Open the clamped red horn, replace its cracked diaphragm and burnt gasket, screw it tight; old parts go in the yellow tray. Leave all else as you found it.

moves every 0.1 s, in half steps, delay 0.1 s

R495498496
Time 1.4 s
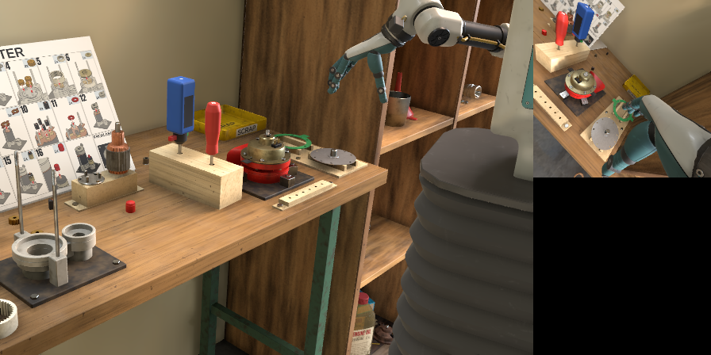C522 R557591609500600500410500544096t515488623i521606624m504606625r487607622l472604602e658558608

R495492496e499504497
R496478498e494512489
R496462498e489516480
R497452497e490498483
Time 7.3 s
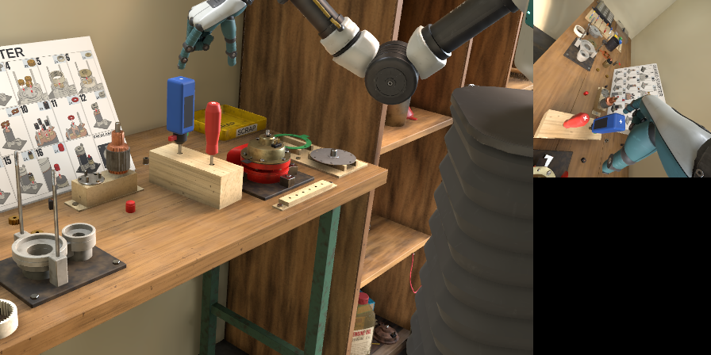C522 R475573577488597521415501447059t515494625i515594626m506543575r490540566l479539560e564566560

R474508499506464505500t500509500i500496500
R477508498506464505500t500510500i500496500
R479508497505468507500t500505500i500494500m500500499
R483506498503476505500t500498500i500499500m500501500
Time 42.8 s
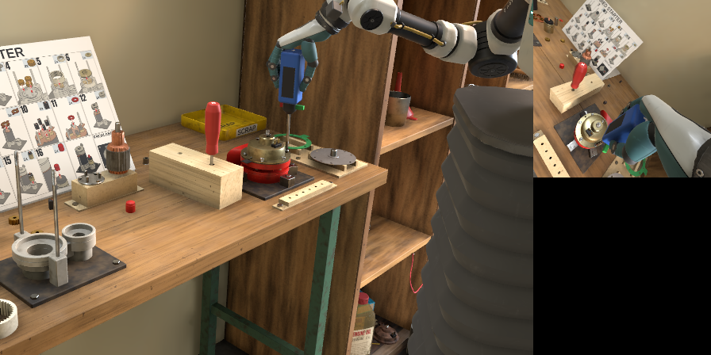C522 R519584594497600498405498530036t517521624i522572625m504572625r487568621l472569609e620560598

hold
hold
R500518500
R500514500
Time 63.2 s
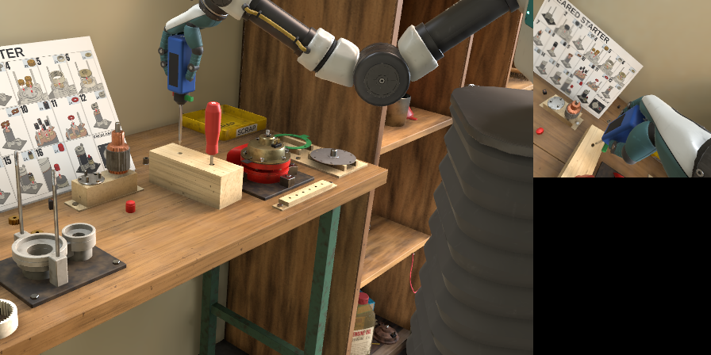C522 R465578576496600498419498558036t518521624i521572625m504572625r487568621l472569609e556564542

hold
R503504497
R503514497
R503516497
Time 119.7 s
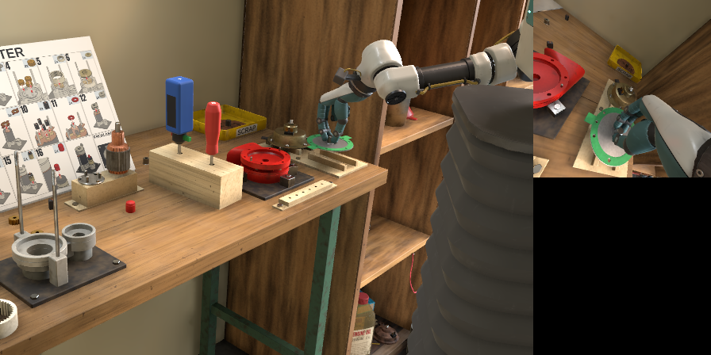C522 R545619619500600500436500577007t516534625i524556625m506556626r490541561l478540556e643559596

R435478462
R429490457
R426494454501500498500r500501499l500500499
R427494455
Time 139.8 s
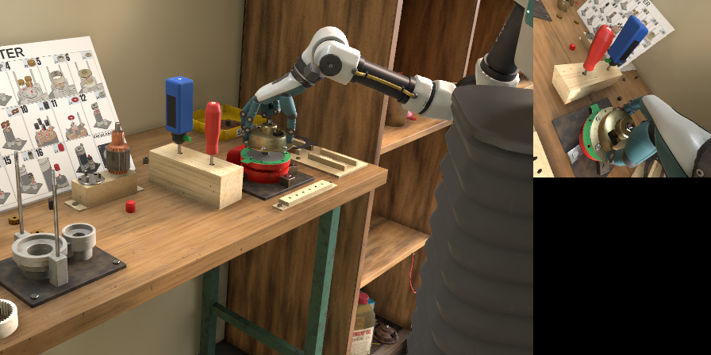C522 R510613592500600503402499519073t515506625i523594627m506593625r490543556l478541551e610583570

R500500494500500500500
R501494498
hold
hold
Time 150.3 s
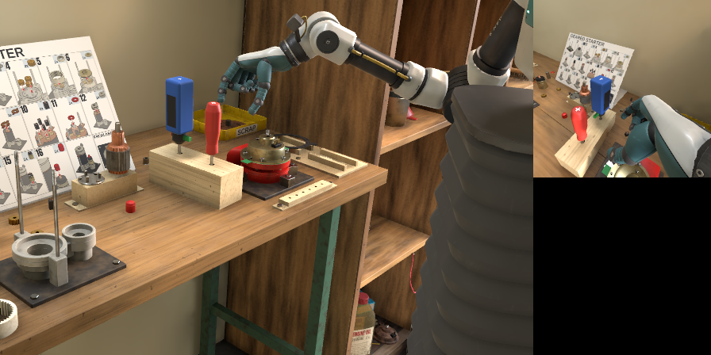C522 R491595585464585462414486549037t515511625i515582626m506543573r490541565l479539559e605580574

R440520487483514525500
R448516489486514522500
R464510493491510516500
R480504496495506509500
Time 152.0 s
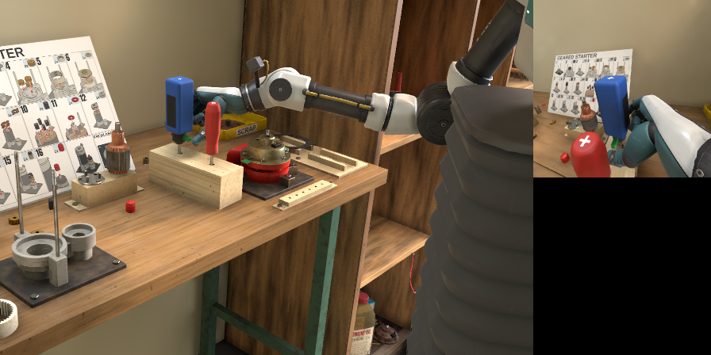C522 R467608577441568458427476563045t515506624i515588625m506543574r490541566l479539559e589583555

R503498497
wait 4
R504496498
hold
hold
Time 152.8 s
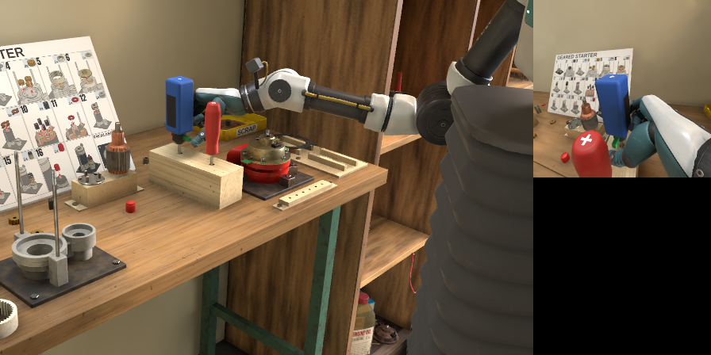C522 R467609577440568458427476563045t515506624i515588625m506543574r490541566l479539559e589583555

hold
Rt500513500i500488500
hold
Rt500512500i500488500
Rt500498500i500499500
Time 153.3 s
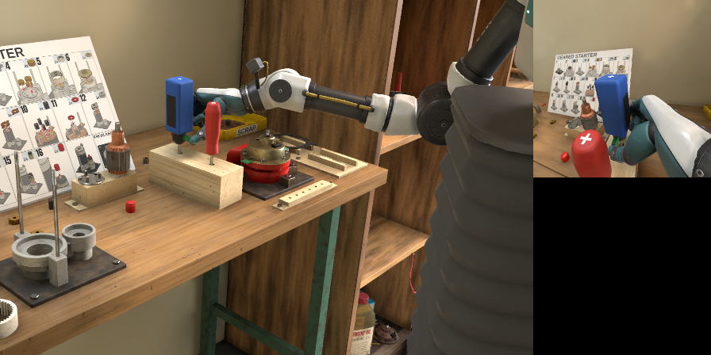C522 R467609577441568458427476563032t515514625i515579625m506543574r490541566l479539559e589583555

Rt500504499i500493499m500500499r500500499l500500499
Rt500512498i501487498m500500497r500500497l500500497
Rt501518497i502483497
Rt501517498i502485498m500500497r500500497l501501497
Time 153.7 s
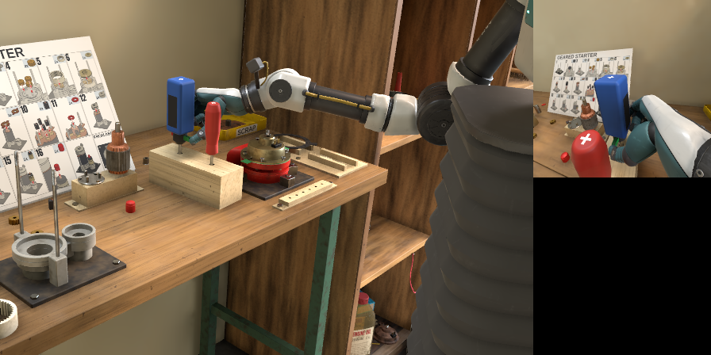C522 R467608577440568458427475563027t515517624i515575625m506543572r490541564l479539558e589583555

Rt501514498i502483497m500500497r500500497l501501498
Rm501500497l501501498
Rt500514497i501482496m501500497r500500497l500500498
Rm500500497l500500498
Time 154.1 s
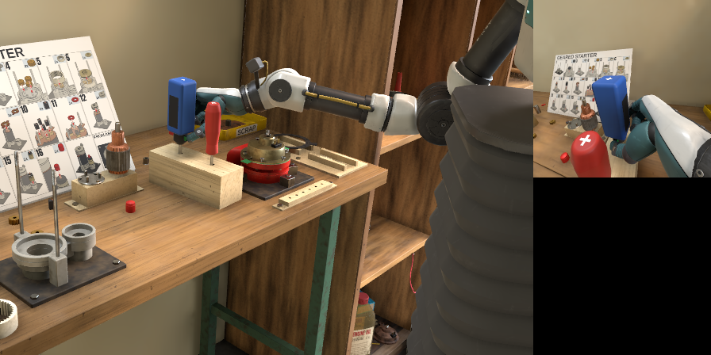C522 R467608577440568458427476564022t516521624i516574625m506543568r490541561l479540555e589583555

Rm500500497r500500497l500500498
Rt500507499i501491499m500500499r500500499l500500499
Rt501500500i501500500m500500502r500500501l500500501
Rt500498500i501502500
Rt500496500i501504500
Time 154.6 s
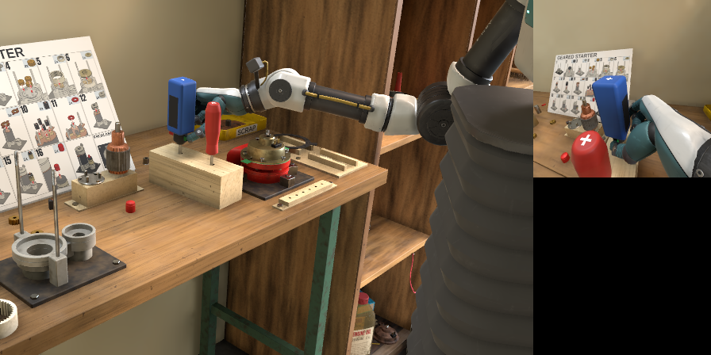C522 R467608577440568458427476564024t516520624i515575625m507543567r491540559l479540553e589583555

Rt499489500i500510500m500500502r500500502l500500502
Rt500482501i500518500m500500504
Rt500485500i500513500m500500505r500499503
Rt500491500r500499503l500500502
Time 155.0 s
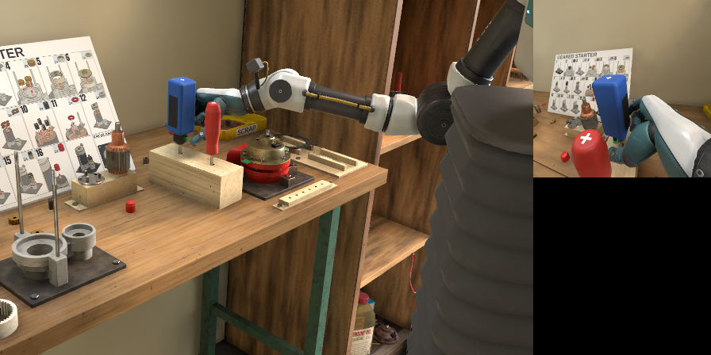C522 R467609577441568458427476563044t515507625i515589626m506543570r491540561l478540555e589583555

Rm500500503
Rr500500502
Rr499501502l501499503
hold
R504490501
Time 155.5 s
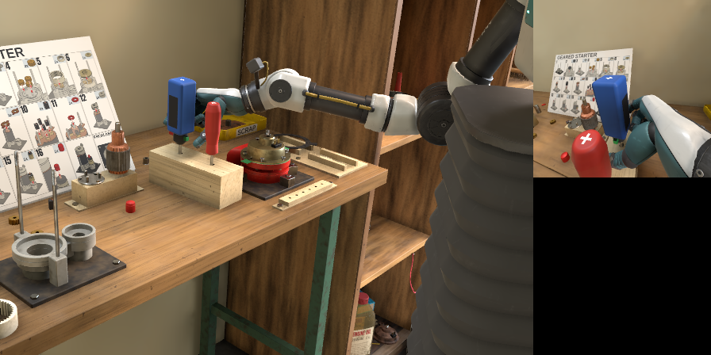C522 R467609577441568458427476563051t515502624i515592625m506543574r490540565l479540558e589583555

R513482506
R524472513
R531464519
R530464518
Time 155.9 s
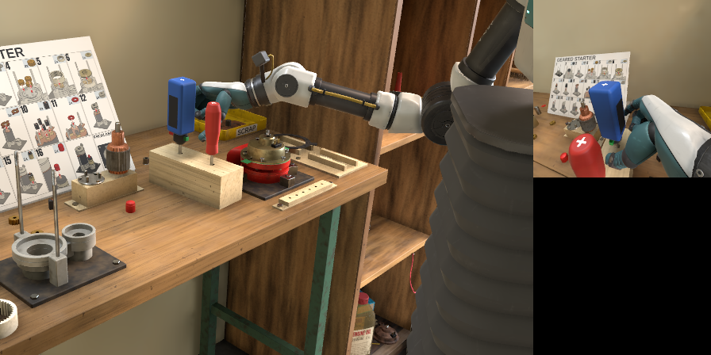C522 R470604579440568458427475564051t515502624i515592625m506543574r490540566l479539560e592584557

R524472513
R513482506
R504490501
hold
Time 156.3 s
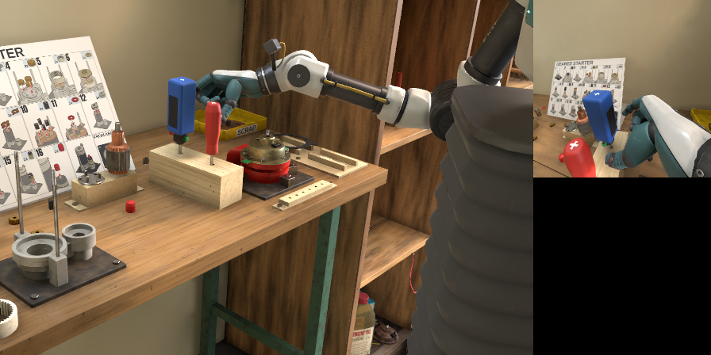C522 R474600582440568458427475564051t515502624i515592625m506543574r490540566l479539560e597584562

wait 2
Rm500500501
Rt500497500i501504500m499501511r500500503l500499501
Rt500492500i503509500m498511532r500501525l501497513
Rt500488499i505511499m498540547r497526550l499509537
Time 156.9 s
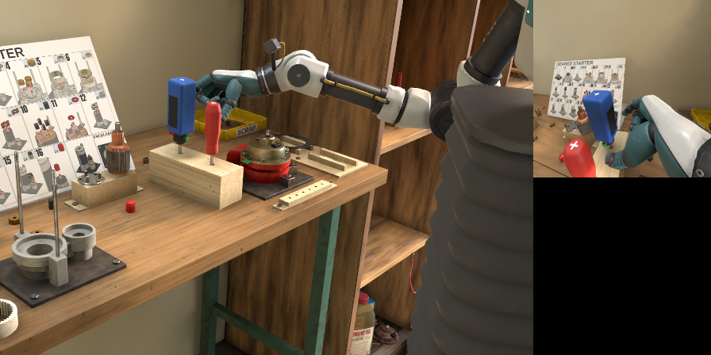C522 R474600582440568458427476564052t515501624i516593625m506543577r490540566l479539560e597584562

Rt500489499i504507500m498560539r494557551l494540547
Ri503505499m499552519r496564531l491561531
Rm500525502r501537509l494553508
Rm500510499r503516498l498529495
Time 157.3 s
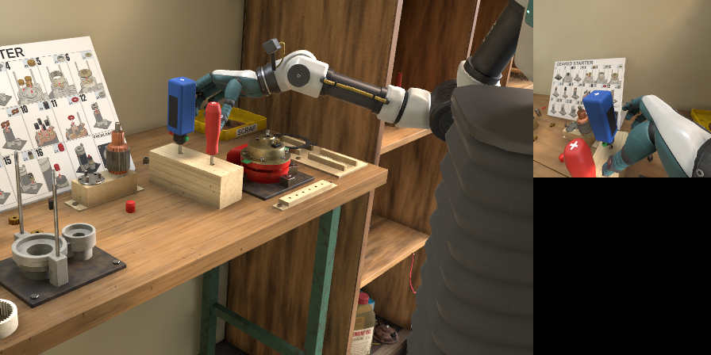C522 R474600582440568458427476563096t515488623i520604625m504596626r485588623l474572609e597584562

Rr502507498l501511496
hold
Rl500504498
hold
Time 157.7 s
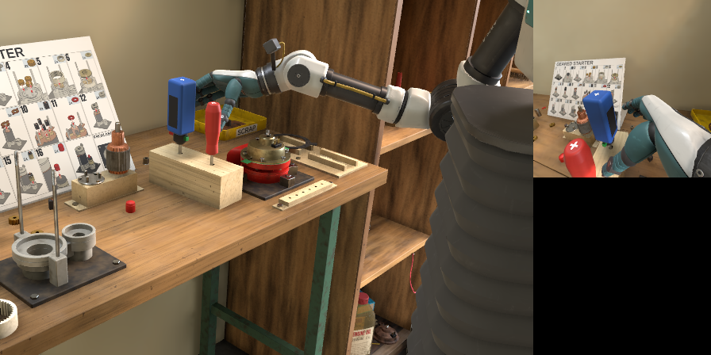C522 R474600582440568458427476563096t515488623i521605624m504606625r488605622l472602604e597584562

Rt500506501i500496501m500497500r500496500l500497501
R500494497502500494500t500517502i500485501m500488500r500488500l500491504
R500492497506502487500t500516501i500485501r500488500l500493504
R497488497510504482500t500513500i500489500m500488500r500488500l500494503
R495488496514504475500t500510500i500490500m500488500r500488500l500488503
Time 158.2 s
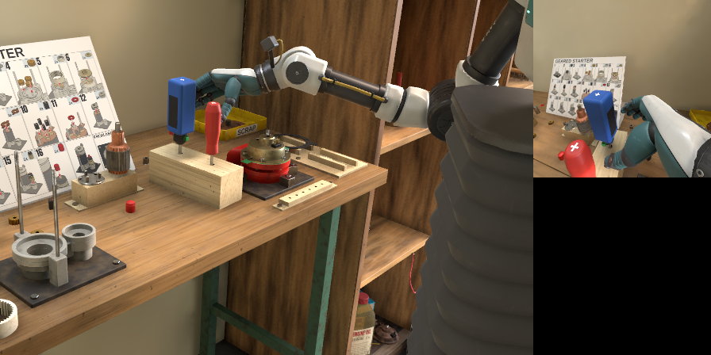C522 R474600582444572459426478563078t515501625i521592626m504597625r488596622l472597606e595583561

R494486498515504471500t500507500i500496500m500488500r500489500
R494486498515504471500i500496500m500495500r500495500
R497488497516504469500i500500499m501500500r500497500
R495488496516504469500t500508500i500496500m501500500
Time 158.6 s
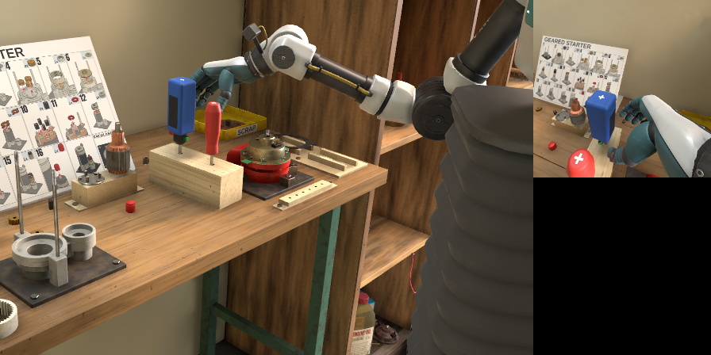C522 R473598582458585469424486564059t515511624i521585626m504584625r488584622l472585609e586581557

R495488496516506469500t500501500i500499500m500499500
R494488495518506470500t500508499i500495500m500496499
R486492485518504473500t500496500i500499500m500498500
R477496475519502475500
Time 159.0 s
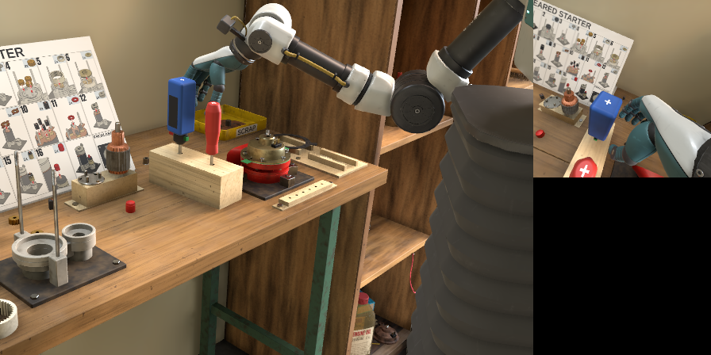C522 R473597583478596482425496566053t515515624i521582625m504584625r488583622l472585609e574577551

R472500465520500477500i500502500
R470502461519500482500
R475506468516500488500
R484506478512500492500
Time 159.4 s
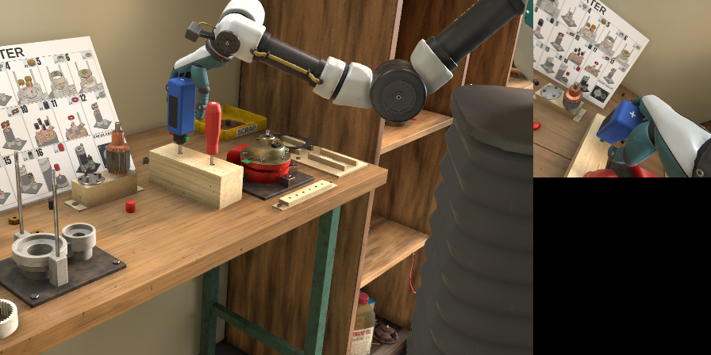C522 R467598577495600495425500566056t515512624i521582625m504583625r488583622l472585609e563570541

R495504488
hold
hold
hold
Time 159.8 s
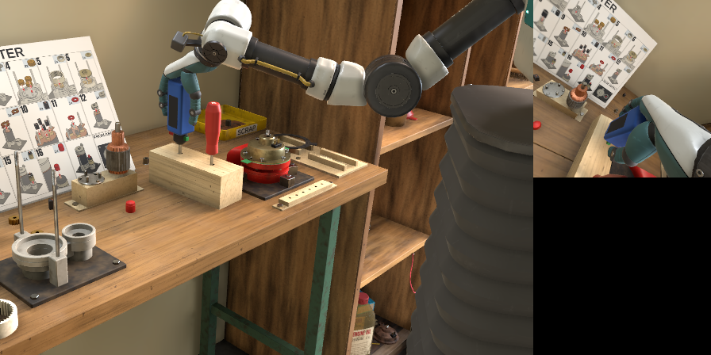C522 R465599574499600501425499566056t515511624i521583625m504583625r488583622l472585609e560568538

R500496497t500504500i500496500m500496500r500496500l500495500
Rt500505500i500495500m500495500r500495500l500494500
Rt500505500i500495500m500495500r500495500l500494500
Rt500504500i500495500m500495500r500495500l501494500
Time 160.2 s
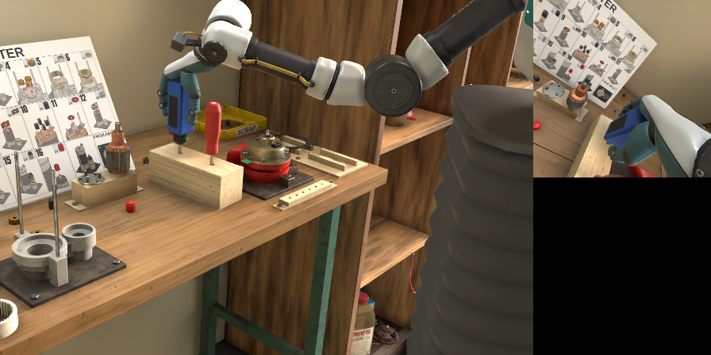C522 R465599574499600501425499566051t515514625i521580625m504580625r488580622l472581609e560567538

Rt500504500i500495500m500495500r500495500l501494500
Rt500504500i501500500m500499500r500495500l500494500
Rt500504500i500501500r500495500l500495500
Rt500504500r500501500l500495500
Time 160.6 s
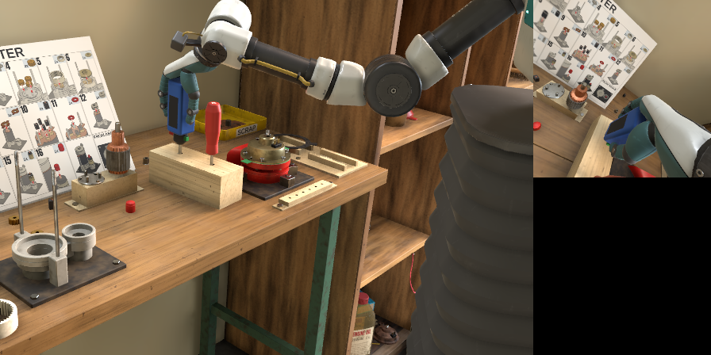C522 R465599574499600501425499566042t515519625i521576625m504576626r488575622l473573609e560567538

Rt500504500r500501500l500495500
Rt500505500l500495500
Rt500502500i500498500m500499500r500499500l500502500
Rt501515497i500491499m500495499r500497499l500506500
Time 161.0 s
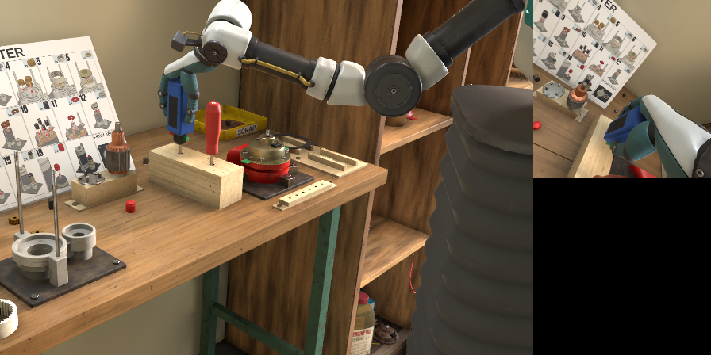C522 R465599574499600501425499566040t515522625i521578625m504577626r488576622l472567609e560567538

Rt502527491i500484497m500491497r500495499
Rt503533488i499482496m500489497r500494499
hold
Rt503532488i499481496m500488497l500499500
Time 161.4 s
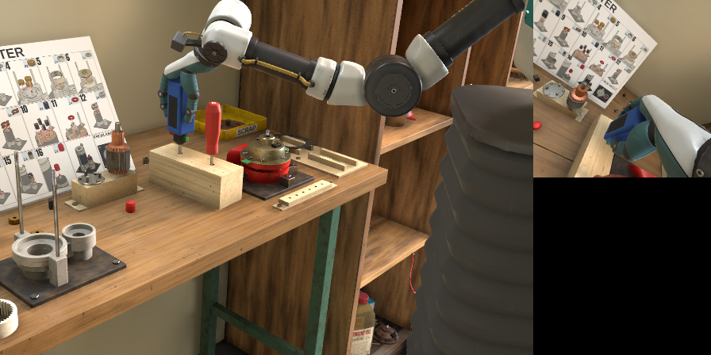C522 R465599574499600501425499566036t516525624i521576625m504576625r487575622l472573609e560567538

Rt502532488r501495499
hold
hold
R503476500500498500500
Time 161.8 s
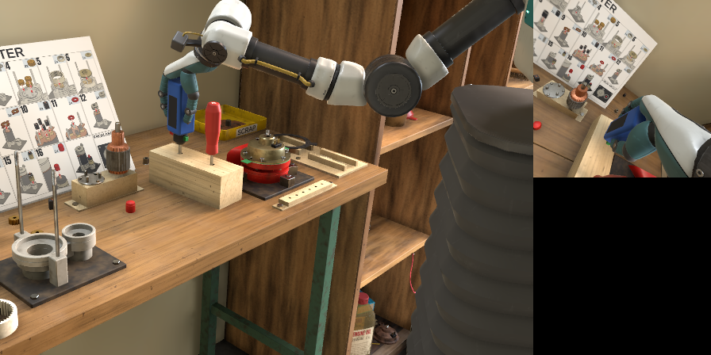C522 R465599574499600501425499566036t516525624i520576625m504576625r487574621l472572609e560567538

R503454500498498499500
R500430503497496500500
R502418504497496500500
R505416504497496500500
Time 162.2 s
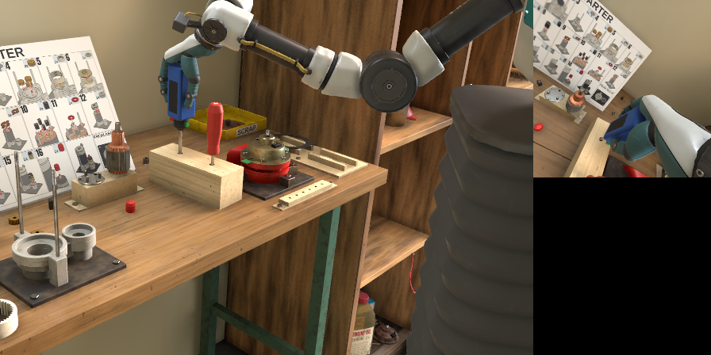C522 R465589575499600499424500564036t516525624i520576625m504576625r487574621l472572609e558566539

R511422509497494500500
R536448526497490500500
R564478542500488500500
R583498554500488500500
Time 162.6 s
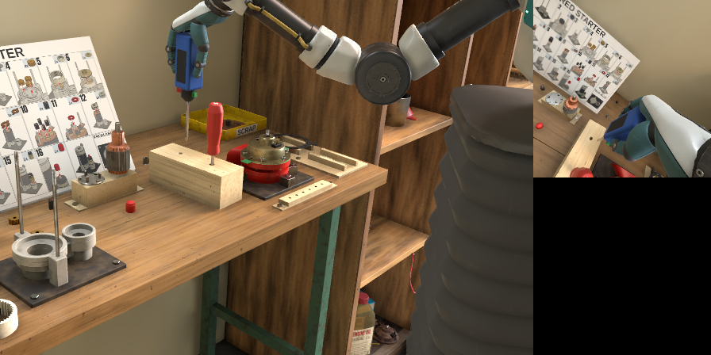C522 R470577579500600497420502560036t516525624i520576625m504576625r487574621l472572609e557564543

R589502559500488500500t500532488
R589502559500488500500
R586502554500488500500
R571504543500490500500
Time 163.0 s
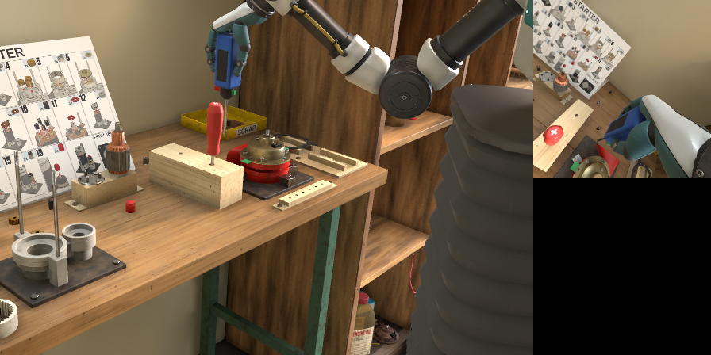C522 R489578592499600497415501552036t516525624i520576625m504576625r487574621l472572609e572573559

R558506534500494497500
R543506524
R532506515500498500500
R518502507
